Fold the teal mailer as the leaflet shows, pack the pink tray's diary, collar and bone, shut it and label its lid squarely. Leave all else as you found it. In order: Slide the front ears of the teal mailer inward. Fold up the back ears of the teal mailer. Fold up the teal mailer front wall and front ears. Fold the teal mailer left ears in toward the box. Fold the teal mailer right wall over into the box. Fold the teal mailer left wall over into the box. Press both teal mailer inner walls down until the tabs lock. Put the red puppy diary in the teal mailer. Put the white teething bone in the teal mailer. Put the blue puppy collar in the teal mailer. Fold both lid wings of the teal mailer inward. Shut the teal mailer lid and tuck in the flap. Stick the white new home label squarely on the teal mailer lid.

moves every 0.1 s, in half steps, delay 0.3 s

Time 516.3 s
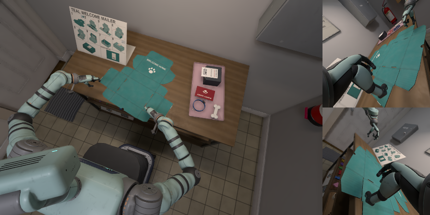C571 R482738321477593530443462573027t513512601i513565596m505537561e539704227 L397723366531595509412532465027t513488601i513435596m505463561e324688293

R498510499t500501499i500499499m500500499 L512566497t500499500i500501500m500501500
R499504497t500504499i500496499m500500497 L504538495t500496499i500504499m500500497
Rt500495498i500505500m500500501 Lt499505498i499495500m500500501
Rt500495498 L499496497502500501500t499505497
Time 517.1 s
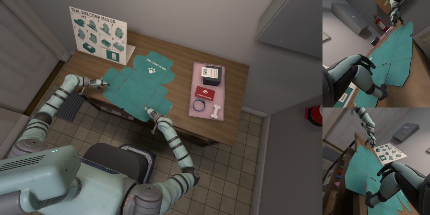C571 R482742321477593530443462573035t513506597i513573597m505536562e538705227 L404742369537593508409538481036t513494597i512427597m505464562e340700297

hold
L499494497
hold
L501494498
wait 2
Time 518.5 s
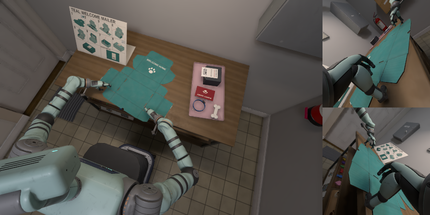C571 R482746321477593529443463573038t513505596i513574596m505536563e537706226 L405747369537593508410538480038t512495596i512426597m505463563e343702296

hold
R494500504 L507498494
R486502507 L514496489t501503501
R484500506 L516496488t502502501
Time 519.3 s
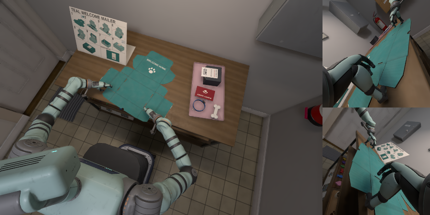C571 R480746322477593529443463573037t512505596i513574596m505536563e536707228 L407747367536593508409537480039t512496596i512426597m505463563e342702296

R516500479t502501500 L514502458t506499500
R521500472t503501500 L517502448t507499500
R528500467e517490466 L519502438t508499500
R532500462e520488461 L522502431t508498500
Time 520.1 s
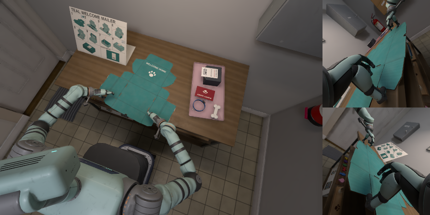C571 R486747315478593529443463573039t511504596i513574596m505536563e541704219 L411746353536593509409537480039t510497596i512426597m505463563e335705286

R530498467 L523500434
R523496473 L520498445
R516496479t503503499 L515498456t502497499
R512498483 L514496464
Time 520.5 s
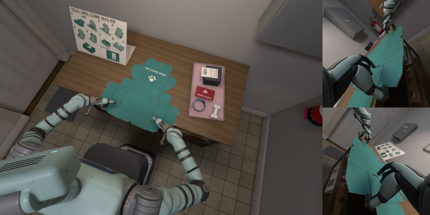C571 R496747305477593529443463573039t513504596i513574596m505536563e547698211 L417747336536593509409537480039t515496596i512426597m505463563e331706276

R508498486 L510496472t501497499
R504498491
R502498496 Lt501497499
R506496496 L494496499
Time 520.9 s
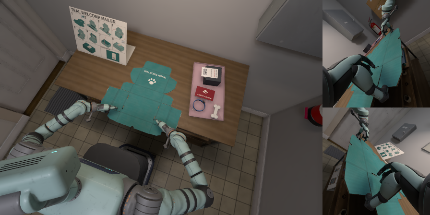C571 R500747301477593529443463573039t513504596i513574596m505536563e550694207 L420747327536593509409537480039t515496596i512426597m505463563e330707271

R517490497 L484490506
R525474513 L489472526t500499500
R528460535t499501498i500498498 L502458549499502502500t498499498i500502497
R529468557497498497500t498502500i500496500m500500499 L517468571498502504500t498498501i501504500m500500499e529490568
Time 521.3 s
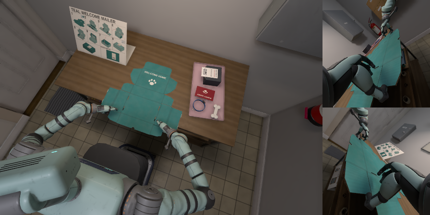C571 R502747299477593529443463573037t514506595i513574596m505536563e551693206 L420746325536593508409537480037t515494595i512426597m505463563e329707270

R530482575495496496500t498501498i500498498m500501500 L525484586499502506500t498500498i500502498m501500500e547496576
R531494584494496495500t498502499i500499500 L532494591499504508500t499499499i500501500m501500500e556494580
R531500584492496492500t499505500i500494499m500500499 L533500589499504508500t500495500i501506499m500500499
R531498582494496493500t500500499i500499497m500499500 L530498590500504509500t500500499i500501498m499500500
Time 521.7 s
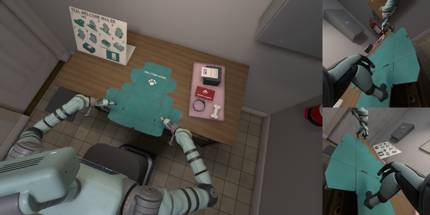C571 R508741306478593528442464573035t514507594i513572595m505536562e553690211 L420741335535593507409536481035t514493594i513428595m505463562e331704280

R530498579494496493500t500503497i500497496 L531498588500504511500t500498497i500503497
R531502577494496493500t500501497i500499497m500500501 L529500587500504509500i500501497
R530506575494498493500t500502498i500500499 L528504585500504509500t500497497i500502498
R522516563t500506499i501494499m500500499 L524514570t500497499i500502499
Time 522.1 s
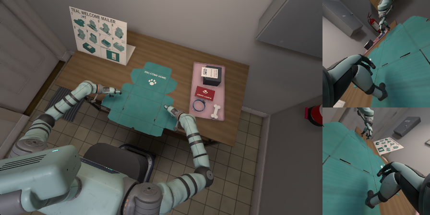C571 R515741325480596522438470573029t513510594i513568594m505537562e550691230 L427741356530595505406530484030t513490594i513432594m505463562e344702297

R516522547499500497500t500502500i500498500m501500500 L519522550t500491499i501507498m501500498
R507514523t500504499i500496499m500500499 L509514524t500499500i500502500m501500500
Rt500499500i500501500m500500501 Li500499500
Lm500500501
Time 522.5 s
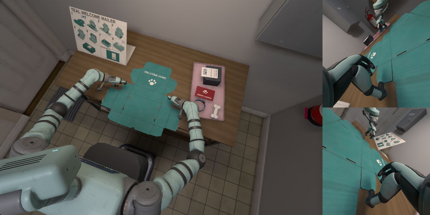C571 R521742340483597518436475572028t513511591i513568591m505536563e542690248 L433742372525597503404525486028t513489591i513433591m505463562e362697310

hold
hold
R500500500 L501500498
R498506499m500500499 L501506498
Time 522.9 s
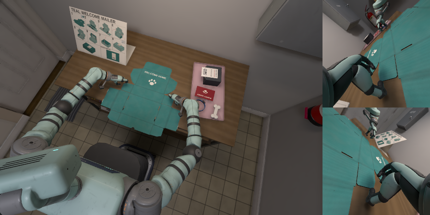C571 R523745345484597517435476572024t513514590i513565591m505536563e539691252 L435745377524597503404524486025t513486590i513435591m506464562e367696312

R496518498501498498500 L502518495
R494520499 L504522491
R491514500 L508514492
R488506501 L510506493
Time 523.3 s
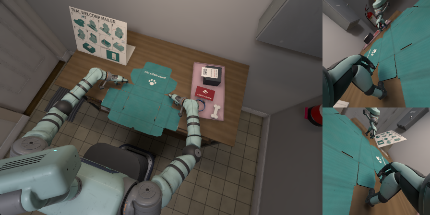C571 R523746345484597518435476572025t513514591i513565591m505536563e538691252 L435746377524597503404524486026t513487590i513434591m505463562e368696312

R486504502 L512502492
R485504504 L514502493
R485504504 L516502494
R486498502t502499500 L513496495
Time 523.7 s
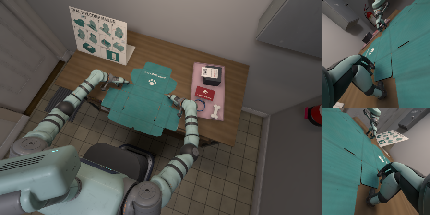C571 R521750346484597518434476572024t512514590i513565591m505536562e536692254 L436750376524597504404524486026t513487590i513434591m505463562e370697311

R488488503501500503500t503500500 L511488496t502499500
R488478503 L511478496t504498500
R488470501t505503499 L510468493t504497499
R485464500 L514464489t505495498
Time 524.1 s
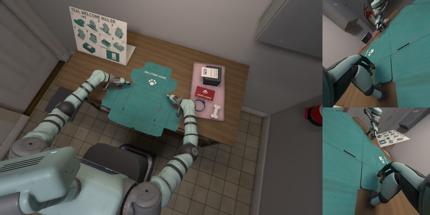C571 R519749346485597517434477572026t510512591i513565591m505536562e535692254 L438749375523597504404524486028t511489591i513434591m505463562e371697312

R479462502 L516464488
R474464504t506505498 L523464488t506494497
R471470507t507506498 L527470488t507494497
R483472503t507506498 L514472493t508494498
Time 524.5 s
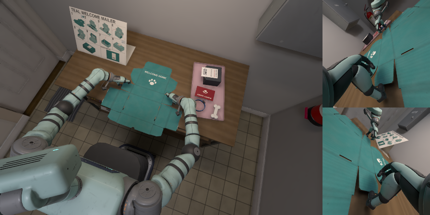C571 R519744347485597518434477572028t511510592i513565591m505536562e538690253 L439744375523597504404524486029t510491592i513434591m505463562e368696312

R509472495e515484496 L490472502
R531482490t504500500i500503501 L471482511t504501500i500497500
R537498486t498496501i499503500 L462498512t497505501
R530516487503504503500t496493502i499506502 L467514510502496496500t495508503i499495503
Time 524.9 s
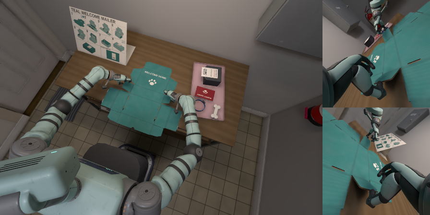C571 R515737347485597518434477571025t514513590i513565591m505536562e540688253 L442737374523597504404524487024t514485589i513434591m505463562e367694313

R517524492508508506500t496493503 L482524507502490490500t496507503
R507530499511514509500i500504503 L494530504504486486500t499506504i500496504
R501534503515516511500t499495505i500503504 L502536501504484482500t499504504i500497504
R497528501514514508500t499497503 L504528500503486484500t499503503
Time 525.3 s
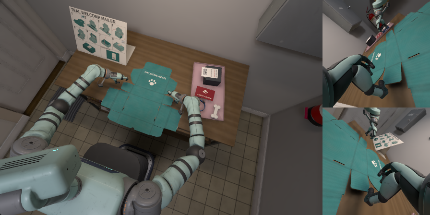C571 R522737346483597519435475572028t515512590i513568592m505536562e542687251 L435737377525597504404525485028t515488590i513431592m505463562e364694313

R498512499 Lt499502502i500499501
R498500499502502501500t500499501 L499500497503498499500
hold
R499496497
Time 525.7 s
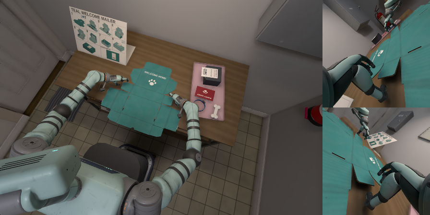C571 R523744346479594528444465575036t513506594i512573596m505536562e539694247 L435744378534593508409535477037t513494594i513427596m505463562e364700308

R490498498 L507498494
R476502500 L518504488
R468500503501502503500 L526500485
R469492506 L528490486499500497500
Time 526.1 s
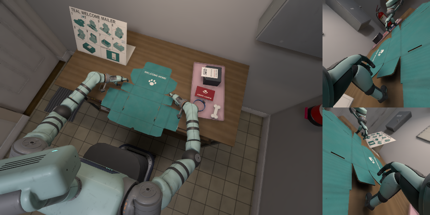C571 R523744347479593530446463576038t513505596i512574597m505536562e539695247 L436745378536593510410537475038t513495596i513426597m505463562e364701307

R470476508500500500500 L528476486
R471462507 L527462488500502500500
R467454510 L531454485
R459454513e510476517 L540454483
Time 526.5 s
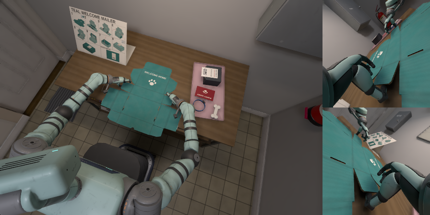C571 R517745348478593531447462576038t513505596i512574597m505536562e537696247 L441745376536593510411538475038t513495596i513426597m505463562e366702307

R451462516500502500500e504476521 L548464482500498500500
R448476518500508500500 L553476480500492500500
R450488519500516500500t501501500 L549486483500484500500t501499500
R460496517500526500500 L541496487500474500500
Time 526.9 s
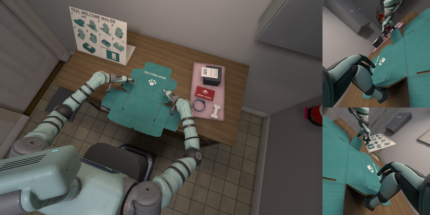C571 R510736350479593531447463576039t512504596i512574597m505536562e540692249 L448736373536593510410537476039t512496596i513426597m505463562e366700308

R467502514500532500500t501501500 L535504491501468498500
R468506512502534501500 L530508492501466498500
R473512512502534501500t501501500 L527512493500466500500
R479518513502536501500 L525518494500464500500
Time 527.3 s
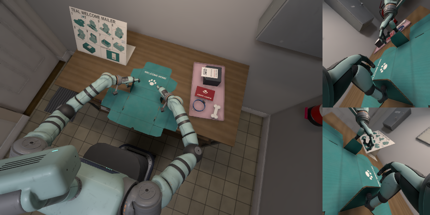C571 R500734355483593532456463582038t513504596i512574597m505536562e539688253 L459734370534593514414537465038t512496596i513426597m505463562e370701308

R483524510500532500500 L522524495502470501500
R484530506500520500500 L518528493502482501500
R487532505501510498500 L514530493500490500500
R488530503 L511530494
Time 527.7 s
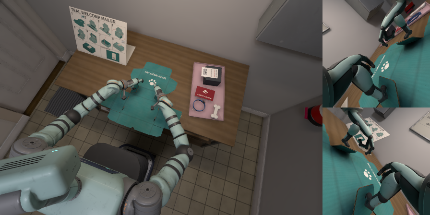C571 R494737358491593537478462590038t513505596i512574597m505536562e529700253 L465737369530593522426537444038t513495596i513426597m505463562e377708301

R491522500 L506522496
R496510498500502500500 L502508496
Rt501499500 L501506498
Lt502503501
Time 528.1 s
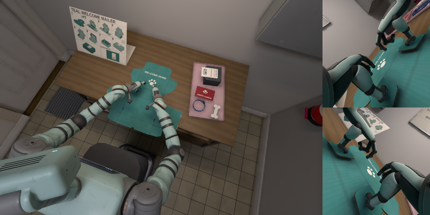C571 R491743360495593537487462592037t513505596i512574597m505536562e520706253 L469743368528593525431537438038t513495596i513426597m505463562e383711297

Rt502497501 Lt503503501
R504490500t503497502 L497490501
R510464498 L489464504t503503501
R522438490500498500500t502497501 L477440507500502500500t502503501
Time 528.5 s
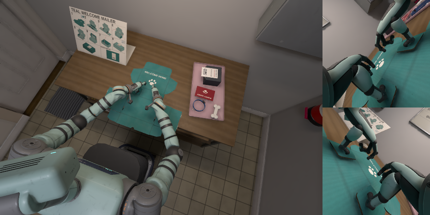C571 R491744360495593537487462592036t511507594i512574597m505536562e519706253 L469744368528593525431537438036t511493595i513426597m505463562e384711297

R535428481498494499500 L462428507500506500500
R539436476495486498500t499500500 L454436506498514504500t499500500
R536452474490476498500 L455454504496524509500t499499500
R531466474488470497500 L461466500493530510500
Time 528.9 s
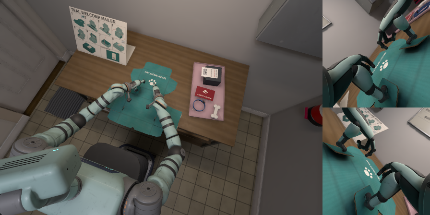C571 R493738359495593537487463592039t514504596i512574597m505536562e523704252 L466738369528593524431537438039t514496596i513426597m505463562e381710298

R526474472486468496500t499501500 L465472495492532512500t499499500
R515478467486468496500e544438504 L467474485492532512500
R505478460485468493500e534448502 L470478474493532515500
R498480455486470492500 L472482464495530515500
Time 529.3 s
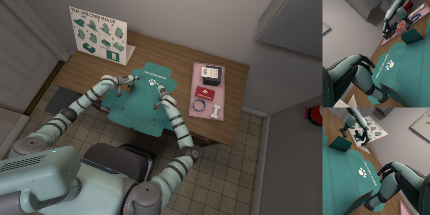C571 R501727354492595530472469591039t513504596i512574597m505536562e537693251 L457727370526595518420531449039t513496596i513426597m505463562e370703306

R489486451484470491500 L476486456494530517500
R485488450484470491500 L478488451494530517500
R484488447485470489500 L478488451494530517500
R484488447485470489500 L478488451494530519500
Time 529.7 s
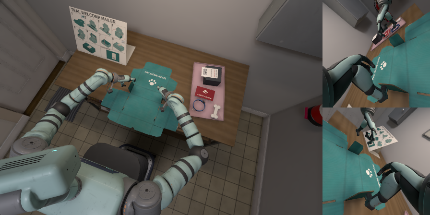C571 R503723346491598518450480584038t513505596i512574597m505536562e546682250 L450723365519598508407521468038t513496596i513426597m505463562e364696311

R484488447485470489500 L479488449494530519500
R487490459486476492500 L483490460496524514500
R494494480 L491494481
hold
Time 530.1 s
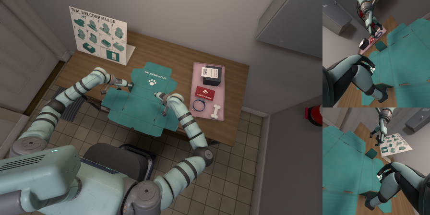C571 R500721334497600506431493572038t513505596i512574597m505536562e549677249 L445721354506600502401507490038t513496596i513426597m505463562e359691313

hold
hold
hold
hold
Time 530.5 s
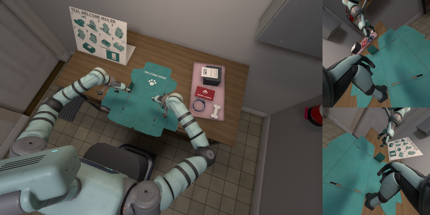C571 R498720329500600500424500565038t513505596i512574597m505536562e550674250 L443720349501600500400501500038t513496596i513426597m505463562e358689314

R496496498
hold
hold
hold
Li500499501m500500501
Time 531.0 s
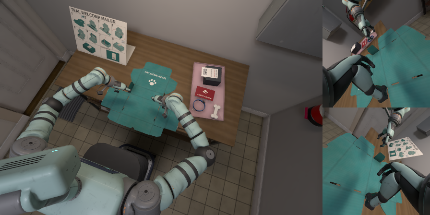C571 R498720329500600500424500565038t513505596i512574597m505536562e550674250 L443720349501600500400501500038t513496596i513426597m505463562e358689315

R499498497 Lt500503504i501495505m499499510
Lt501508507i503490508m498490528
Lt501512507i504490507m498465540
Lt502511503i504493503m499454533
Lt500506501i503498501m500460516
Lt499503500i502497500m500475503
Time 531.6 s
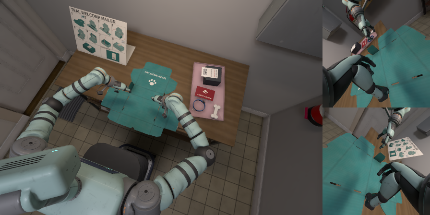C571 R498720329500600500424500565038t513505596i512574597m505536562e550674250 L443720349501600500400501500049t513501601i514418603m504461581e358689315

Lt499502500m500487500
hold
hold
Rt500499501i501502502m500500503
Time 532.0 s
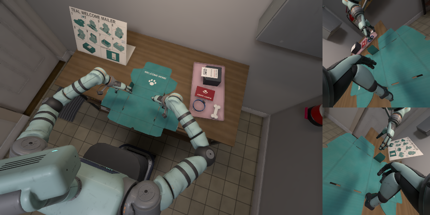C571 R498720329500600500424500565038t513505596i512574597m505536562e550674250 L443720349501600500400501500081t513510604i518412604m503415606e358689315

Rt501495505i502507506m499501516 Lm500500499
Rt503489507i504512507m498517534
Rt502487506i504512506m498542539
Rt500491503i504505503m499551528
Rt498496500m500533511
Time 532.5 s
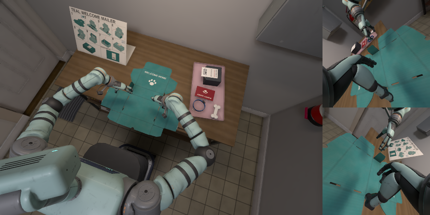C571 R498720329500600500424500565040t513503598i513577599m505536566e550674250 L443720349501600500400501500081t513510603i518412605m503410606e358689315

Rt498498499i501501500m500519500
Rm500508499
hold
hold
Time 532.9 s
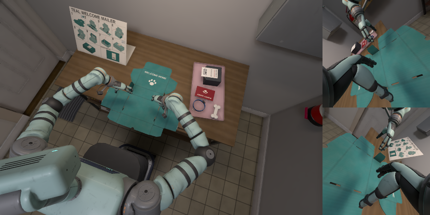C571 R498720329500600500424500565080t514491604i518588605m503582606e550674250 L443720349501600500400501500081t513510603i518412605m503410605e358689315

hold
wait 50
R479508460511494494500t500502501i500499500m500498500 L534520489491490500500t500497501i500502500m500504500
R458520422523486488500t500505502i500497501 L565544481483480499500t500493502m500502501
R453522409526484485500t500507502i500499500m501500500 L572554477483478499500t500497501m500503500
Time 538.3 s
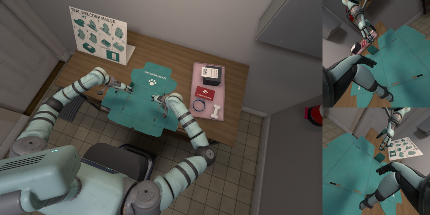C571 R498720329500600500424500565080t512489603i518588605m503589605e550674250 L443720349501600500400501500081t513510603i518412605m503410605e358689315

R453522409526486485500t500513502i500498500m500499500 L562560479485480500500
R451522408525486487500t500504501m500496500 L540566485491488500500i500497499
R450522410525484487500t500503500i500500499 L517568492498494499500
R450522412526484485500i500502499m500495500 L504564495
